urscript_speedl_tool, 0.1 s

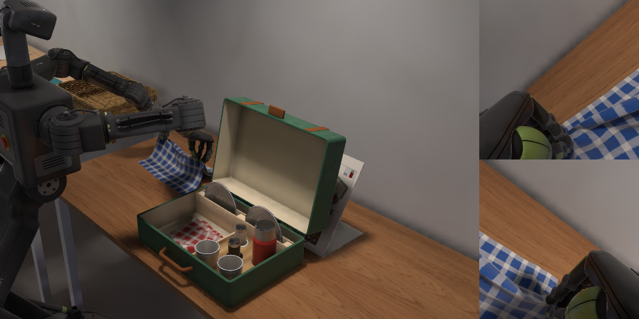R -133 929 1805, -1 100 0, 77 1 63, 0, tips 15 35 125, 22 48 125, 3 50 126, -13 47 122, -28 49 109. L -279 927 1979, -1 100 1, -76 0 -65, 0, tips 15 -41 124, 21 -49 125, 4 -49 126, -13 -47 122, -28 -49 109. Base. Camera 1021, 0 46 89, 100 -1 0

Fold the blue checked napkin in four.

speedl(in_tool([0.000, 0.000, 0.000, 0.00, 0.00, 0.00]), a=5) # right
rq_move(255) # right
set_thumb([0.000, 0.000, 0.000]) # right
set_index([0.000, 0.000, 0.000]) # right
set_middle([0.000, 0.000, 0.000]) # right
set_ring([0.000, 0.000, 0.000]) # right
set_little([0.000, 0.000, 0.000]) # right
speedl(in_tool([0.000, 0.000, 0.000, 0.00, 0.00, 0.00]), a=5) # left
rq_move(255) # left
set_thumb([0.000, 0.000, 0.000]) # left
set_index([0.000, 0.000, 0.000]) # left
set_middle([0.000, 0.000, 0.000]) # left
set_ring([0.000, 0.000, 0.000]) # left
set_little([0.000, 0.000, 0.000]) # left
set_base([0.000, 0.000, 0.00])
